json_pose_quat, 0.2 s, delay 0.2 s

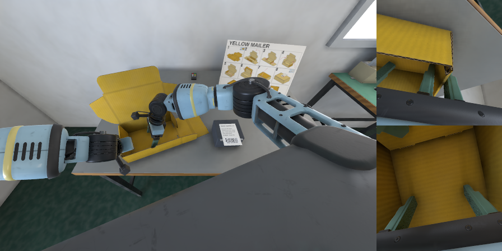R 534 22 17, 0 38 -92, 100 1 0, 88. L 503 140 54, 50 4 -86, -2 100 3, 17. Base. Head -21 52. Camera 163 -28 540, 57 -22 -79, -36 -93 0
{"right": {"position": [0.534, 0.022, 0.017], "rotation": [0.139, -0.689, -0.698, -0.138], "gripper": 0.088}, "left": {"position": [0.503, 0.140, 0.054], "rotation": [0.261, -0.004, 0.965, 0.019], "gripper": 0.017}, "base": [0.000, 0.000, 0.000], "head": [-0.372, 0.913]}

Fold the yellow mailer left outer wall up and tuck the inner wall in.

{"right": {"position": [0.533, 0.022, 0.001], "rotation": [0.137, -0.690, -0.698, -0.134]}, "left": {"position": [0.545, 0.142, 0.050], "rotation": [0.262, 0.002, 0.965, 0.021], "gripper": 0.016}}
